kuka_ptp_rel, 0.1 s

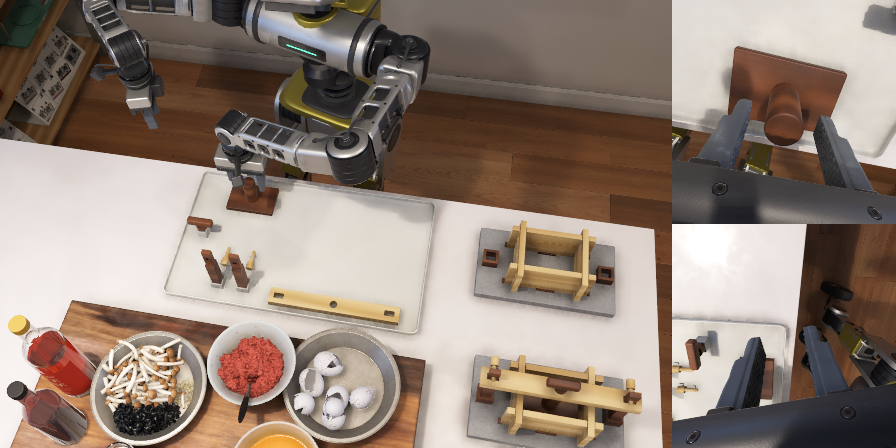R joints 107 66 -86 121 -74 102 -65, 351 -260 223, 0 0 -100, -84 -54 0, 34. L joints 98 7 -104 103 -85 76 111, 340 -41 77, 0 1 -100, 28 -96 -1, 54. Torso joints 483. Base. Camera 1036 612 1432, -44 -27 -86, -46 89 -4

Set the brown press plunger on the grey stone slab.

; hold
